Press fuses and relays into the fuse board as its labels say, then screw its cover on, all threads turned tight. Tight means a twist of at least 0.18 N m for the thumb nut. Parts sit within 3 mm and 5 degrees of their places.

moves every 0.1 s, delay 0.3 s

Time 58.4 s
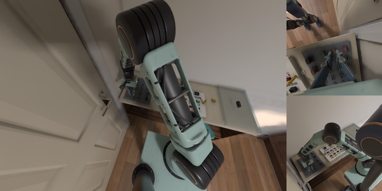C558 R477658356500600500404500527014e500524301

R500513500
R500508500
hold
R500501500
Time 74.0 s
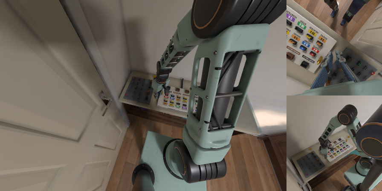C558 R520654347500600499411500455014e528512299

R449501509501534501500
R462505507501526500500e469511499
R474508504500518500500e477511501
R486509503500510501500e488508503
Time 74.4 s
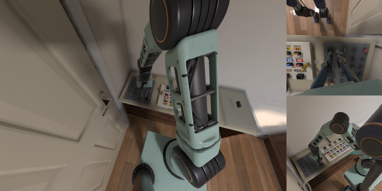C558 R496654351500600500400500510014e512516299

R496508501
R500505500
hold
hold
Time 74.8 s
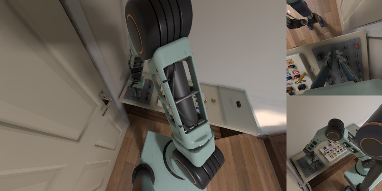C558 R489657353500600499404500527014e505520300

hold
hold
R500507501500501500500
R500514501
R500516500
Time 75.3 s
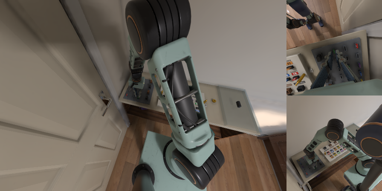C558 R489658353500600500404500526014e505520300

R500512500
R500507500
R500503500
hold
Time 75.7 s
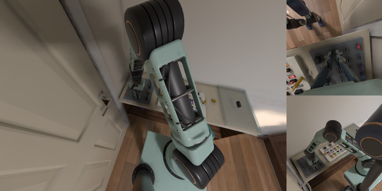C558 R489664353500600500404500527014e504524303

hold
R500500500500500500486
hold
hold
hold
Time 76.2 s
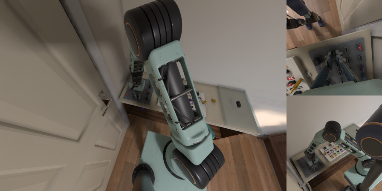C558 R489664353500600500404500527014e503524304

hold
hold
hold
hold
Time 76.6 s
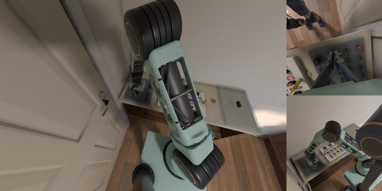C558 R489664353500600500404500527004e503524304

hold
hold
R500493500
R502486500500499500500
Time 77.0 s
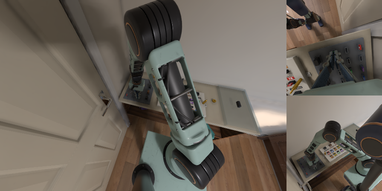C558 R489664353500600500404500527003e503524304

R508477499500496500500
R517473497500490500500
R534479494500481500500
R549488490500473500500
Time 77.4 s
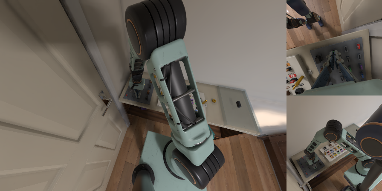C558 R490659353500600500403500525003e506520301

R561495489500466500500
R566498488500463499500
R569500487499461499500
R567500487499461500500
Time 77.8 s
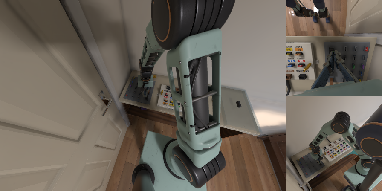C558 R509652349499600501401499487003e520513297

R568500487500461500500
R569500486500462499500
R565500487500463499500
R562501489500465499500
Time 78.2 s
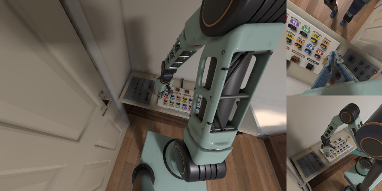C558 R539652343499600500425499434003e541509295

R549506490500472499500
R534510493500481499500
R517512497500490499500
R506510499
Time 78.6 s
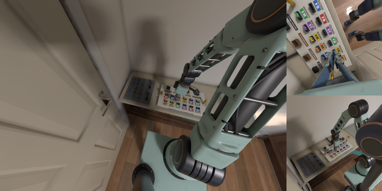C558 R564654338499600500464500407003e557509293

R501506500500499500500
hold
hold
hold
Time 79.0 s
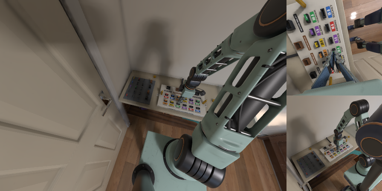C558 R569658337500600500473500404003e561512295

hold
R500502500
R500505500
R500507500
R500509500
R500512500
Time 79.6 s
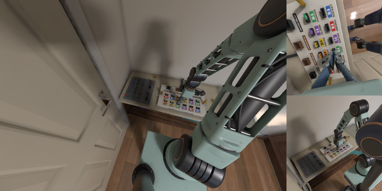C558 R568658337500600500473500404003e561512296

R500514500
R500514500
R500512500
R500506500
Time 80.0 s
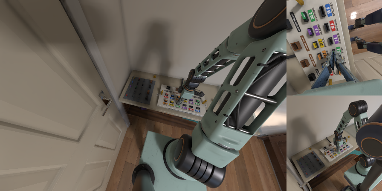C558 R569661338500600500473500404003e562514299

R500501500
R500500500
R500499500e495499501
Re495499501
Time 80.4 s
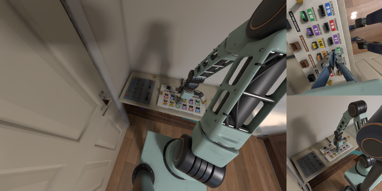C558 R569662337500600500473500404003e562514298

hold
hold
R500499500500500500510
R500500500500500500508
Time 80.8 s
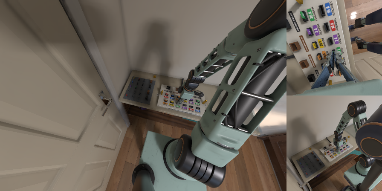C558 R568662337500600500473500404003e560514298

hold
hold
hold
hold
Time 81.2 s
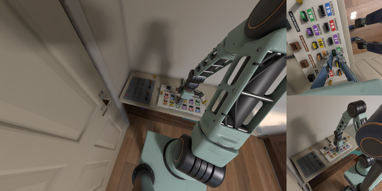C558 R568662337500600500473500404014e560514298

hold
R500493500
R498484501500502500500
R489473505500505500500
R478469510500510500500
R463474518500517500500
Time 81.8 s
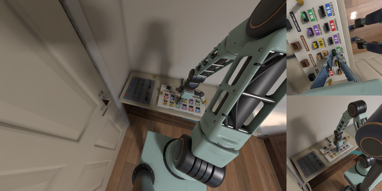C558 R568658337500600500472500404014e559512296

R450483524500523500500
R442493527499526500500
R439498529499528500500
R439501529500529500500
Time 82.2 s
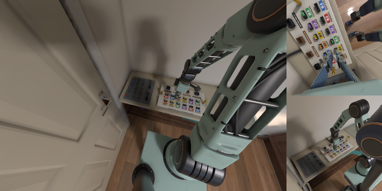C558 R554648344500600500451500413014e549508292

R438500529501529500500
R439500528500528501500
R438500529500529501500
R438501530501529500500
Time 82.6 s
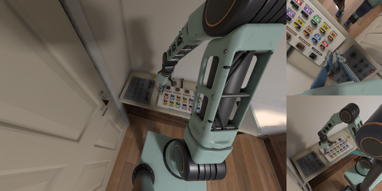C558 R528647357501600500420500441014e534512299

R438501529501529500500
R440501528501529501500
R440501529501529501500
R445503526500525500500
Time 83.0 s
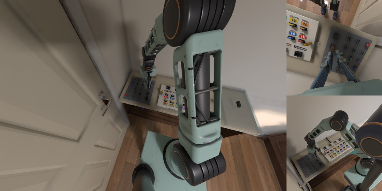C558 R501647369501600499402501479014e518520306

R452506523500522500500
R467516517501516501500
R480523510501510501500
R491523505501505501500
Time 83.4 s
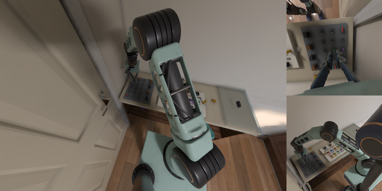C558 R477648381501600499402501518014e503533312

R498517502
R501509500
R501503500
hold
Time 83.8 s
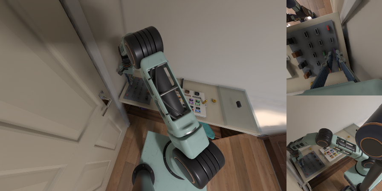C558 R472657384500600499404500527014e499541316

hold
hold
hold
R500507500
R499513500
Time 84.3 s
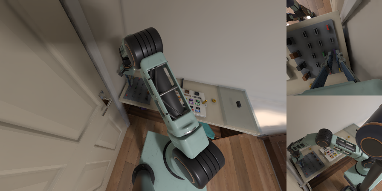C558 R472658384500600500404500527014e499541316

R499515500
R499513500
R500508500
hold
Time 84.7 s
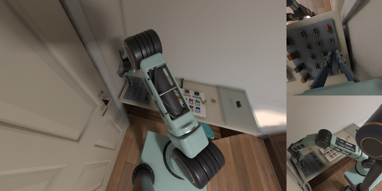C558 R471662384500600500404500527014e498543317

hold
R500500500500500500486
hold
hold
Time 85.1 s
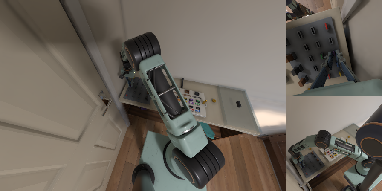C558 R471664384500600500404500527014e498544318

hold
hold
hold
hold
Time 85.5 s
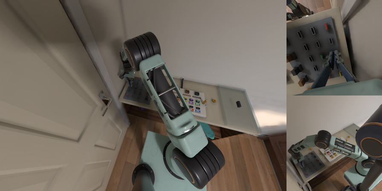C558 R471664384500600500404500527004e498544318

hold
R500493500
R501484499
R508470496500497500500
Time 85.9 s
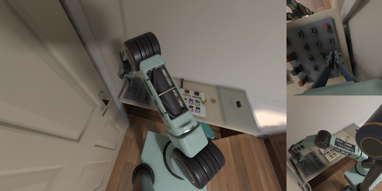C558 R471664384500600500404500527003e498544318

R518461492500492500500
R535462485500486500500
R550469478500480500500
R561481473499475500500
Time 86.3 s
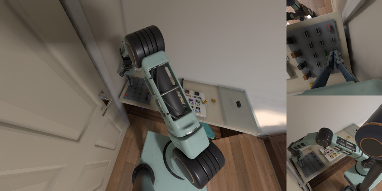C558 R475653382500600500402500521003e502536314

R565492471499473499500
R567499471499473499500
R568500470499472499500e535479484
R568500470499472499500
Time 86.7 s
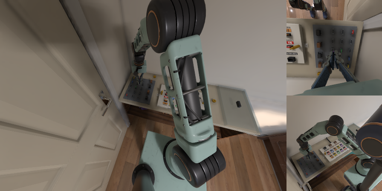C558 R499644371499600501401499487003e518519305

R567500470500473499500
R567500470500473500500
R567500470499472500500
R569500469499471499500
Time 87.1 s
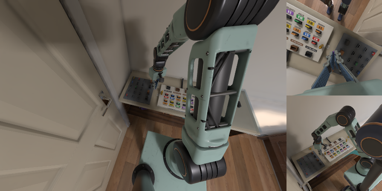C558 R529644358500600501415500448003e535511298

R566500470500472499500
R565504471500473499500
R561511472499475499500
R549521478499480499500
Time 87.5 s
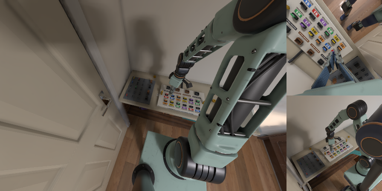C558 R558644344499600501443500418003e550507289

R534529485500486499500
R518527493500492499500
R506519497
R501509499
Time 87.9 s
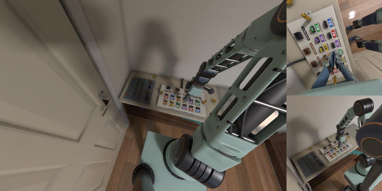C558 R579653335499600500470500405003e563510290

hold
hold
hold
hold
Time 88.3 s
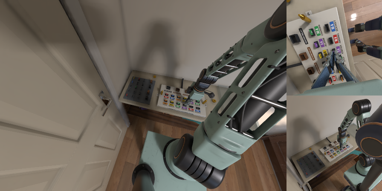C558 R581658334500600500473500404003e565512293

R499502501
R499505501
R499507500500499500500
R499509500
R499512500
R500514500
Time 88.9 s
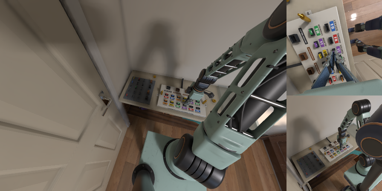C558 R580659334500600500472500404003e566513294

R500514500
hold
R500507500
R500502500
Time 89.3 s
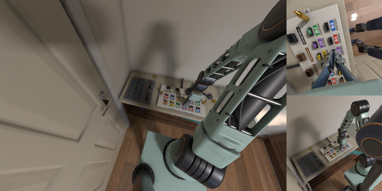C558 R581662334500600500473500404003e567515297

R500500500
R500499500
hold
hold
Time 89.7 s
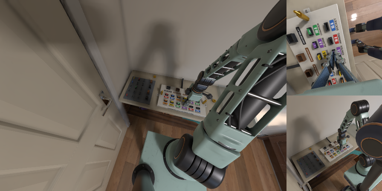C558 R580662334500600500473500404003e566514296

hold
R500500500500500500510
R500500500500500500508
hold
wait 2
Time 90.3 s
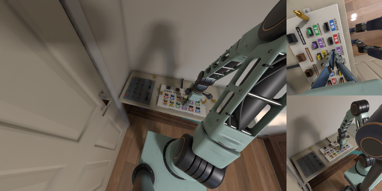C558 R580662334500600500473500404013e566514296

hold
R500493500
R499484500500501500500
R493474504500503500500e484486485
R485469511500507500500
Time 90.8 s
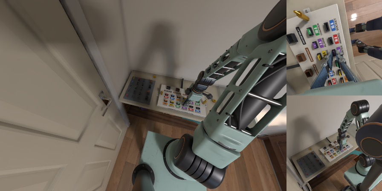C558 R580661334500600500473500404014e566514295

R472474523500514500500
R459483532500520500500
R450493539500525500500
R444499543500527501500
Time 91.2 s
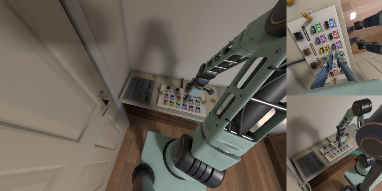C558 R574649339500600500462500407014e558508290

R444501544500528501500
R443501545500529500500
R444500544500528500500
R444500543500528500500
